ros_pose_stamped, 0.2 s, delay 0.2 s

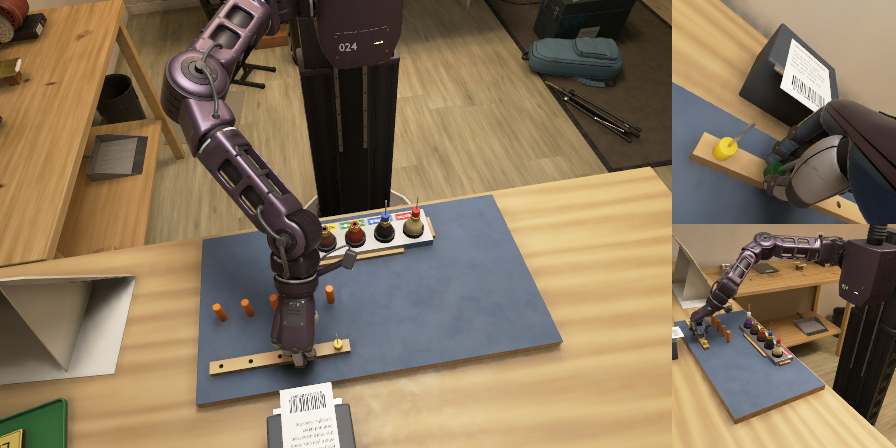R 661 -190 51, 2 0 -100, 97 -24 2, 8, tips 12 27 104, 20 47 107, 6 49 105, -8 34 54, -18 33 48. Base. Camera 914 -144 719, -59 4 -81, 15 99 -6
pose: {position: {x: 0.6615, y: -0.1905, z: 0.0514}, orientation: {x: 0.786, y: 0.618, z: 0.008, w: 0.009}}
gripper: {position: 0.0079}
thumb: {thumb_x: 0.0124, thumb_y: 0.0272, thumb_z: 0.1044}
index: {index_x: 0.0201, index_y: 0.0466, index_z: 0.1065}
middle: {middle_x: 0.0055, middle_y: 0.0489, middle_z: 0.1050}
ring: {ring_x: -0.0080, ring_y: 0.0340, ring_z: 0.0537}
little: {little_x: -0.0177, little_y: 0.0329, little_z: 0.0485}
base: {forward: 0.0000, left: 0.0000, turn_left: 0.000}

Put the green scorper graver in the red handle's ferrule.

pose: {position: {x: 0.6398, y: -0.1785, z: 0.0950}, orientation: {x: 0.786, y: 0.618, z: 0.008, w: 0.009}}
gripper: {position: 0.0000}
thumb: {thumb_x: 0.0134, thumb_y: 0.0331, thumb_z: 0.1024}
index: {index_x: 0.0191, index_y: 0.0430, index_z: 0.1042}
middle: {middle_x: 0.0054, middle_y: 0.0455, middle_z: 0.1035}
ring: {ring_x: -0.0080, ring_y: 0.0339, ring_z: 0.0509}
little: {little_x: -0.0174, little_y: 0.0329, little_z: 0.0459}
base: {forward: -0.0001, left: -0.0001, turn_left: 0.000}
